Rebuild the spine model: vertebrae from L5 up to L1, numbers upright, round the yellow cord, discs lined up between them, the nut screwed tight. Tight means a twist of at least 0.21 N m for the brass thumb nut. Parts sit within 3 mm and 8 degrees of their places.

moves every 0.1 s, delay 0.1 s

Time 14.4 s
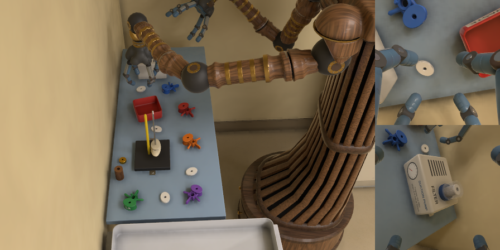C545 R492784698430550449434485574195t500390679i609500679m500609679r391500679e619813710 L447807632501600501557500418081t500550679i551500679m500449679r449500679e508737543

L489519519t500493498i491500498m500509498r509500498e505500535
L494527511t500487496i482500494m500518494r518500494
L498528503501500501500t500501500i500500501m500500501r500500501
L500524499i506500502m500494502r494500502
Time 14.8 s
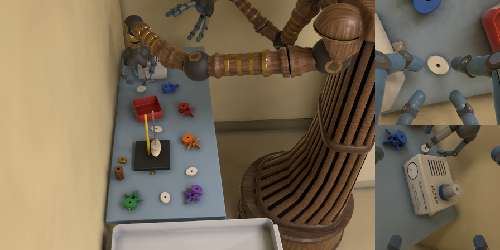C545 R492784698430550449434485574195t500390679i609500679m500609679r391500679e619813710 L443817640501600499555499417057t500539676i538500676m500462676r462500676e509738559

L501514498m500491503r491500503
L502504499
hold
hold
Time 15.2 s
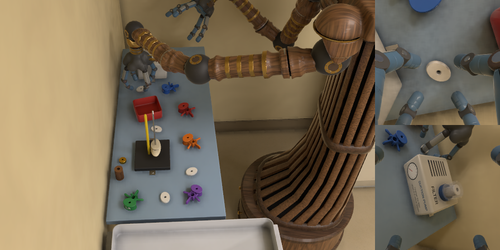C545 R492784698430550449434485574195t500390679i609500679m500609679r391500679e619813710 L443822640500600500555500417073t500547678i547500679m500453679r454500679e510741560

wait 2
R501498498 L501498498
R502497498 L502498498
L502498498
hold
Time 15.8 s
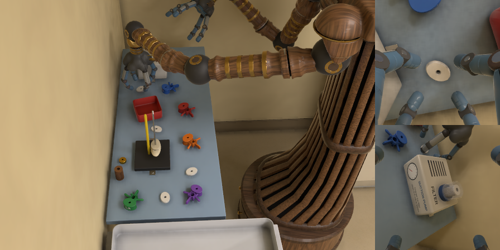C545 R492783698430550449434485574195t500390679i609500679m500609679r391500679e619813710 L443822640500600500555500417074t500547678i547500679m500453679r453500679e510741559

hold
hold
L501500499t500496500i496500500m500505500r505500500
L501502499
L501504499t500496500i495500500m500505500r505500500
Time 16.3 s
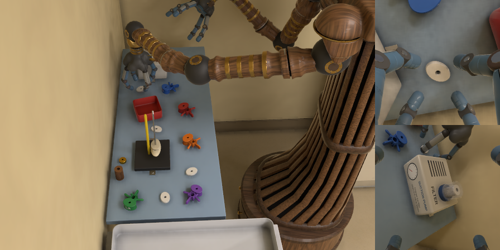C545 R493783698430550449434485574195t500390679i609500679m500609679r391500679e619813710 L443822639500600500555500417072t500546679i546500679m500454679r454500679e510741559

L500505498t500496500i495500500m500504500r504500500
L500505498t500499500i498500499m500503499r503500499
L501505499t500496499i493500498m500507498r507500498
L501504499t500500501i499500500m500501500r501500500
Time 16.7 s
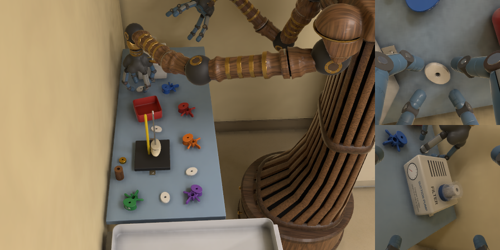C545 R493783698430550449434485574195t500390679i609500679m500609679r391500679e619813710 L442825639500600500555500417061t500541678i540500678m500460678r460500678e511743560

L501504498t500497499i496500499m500504499r504500499
L501504498t500501500i502500501m500499501r499500501
L501505499t500499500i501500501m500498501r498500501
L502504499t500500501
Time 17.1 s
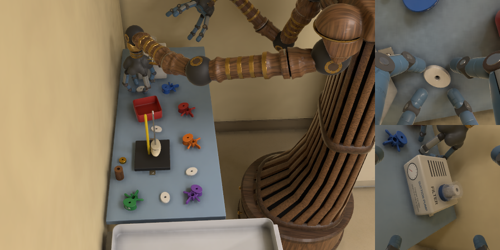C545 R493783698430550449434485574195t500390679i609500679m500609679r391500679e619813710 L442828639500600500555500417056t500539678i538500678m500463678r463500678e511744561

L502504499
L501505499
L501499499
Lt500501500
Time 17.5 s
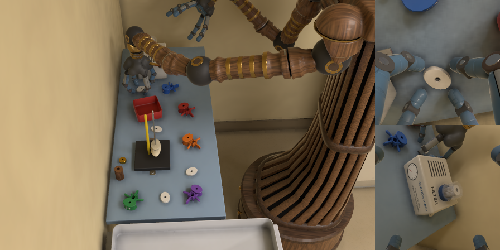C545 R493783698430550449434484574195t500390679i609500679m500609679r391500679e619813710 L442828639500600500555500417057t500539679i539500679m500462679r462500678e511744561

hold
hold
hold
hold
L502501499m500499500r498500500
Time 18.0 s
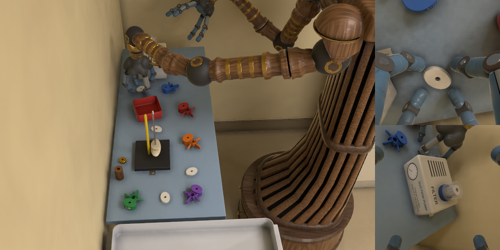C545 R493783698430550449434485574195t500390679i609500679m500609679r391500679e619813710 L442828639500600500555500417059t500540679i539500679m500461679r461500679e511744561

L502503499t500498500i498500500m500502500r502500500
L501503499t500492500i492500500m500508500r508500500
Lt500489500i489500500m500511500r511500500
Lt500489500i488500500m500511500r511500500
Lt500499499i498500499m500502499r502500499
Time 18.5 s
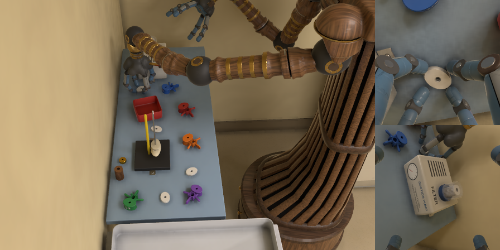C545 R493783698430550449434485574195t500390679i609500679m500609679r391500679e619813710 L442828639500600500555500417042t500531679i531500679m500469679r469500679e511744562

Lt500499498i495500497m500504497r505500497
Lt500499498i493500496m500504497r507500496
Lt500497499
hold
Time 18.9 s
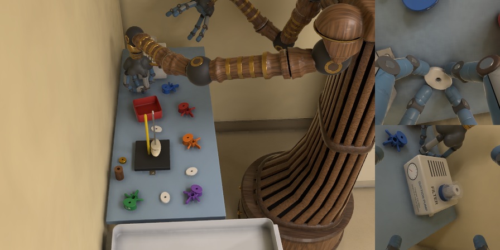C545 R493783698430550449434485574195t500390679i609500679m500609679r391500679e619813710 L442829639500600500555500417034t500528677i530500678m500475676r470500677e511745562

hold
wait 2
L502492499
L504482497
L512471491
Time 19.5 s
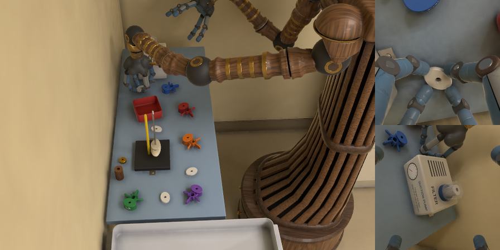C545 R492783698430550449434485574195t500390679i609500679m500609679r391500679e619813710 L443826640500600500555500417032t500527677i530500678m500476676r470500678e511744561

L523468483
L532471477500501500500e495497458
L538477473e498499455
L543482470500502499500e501504455
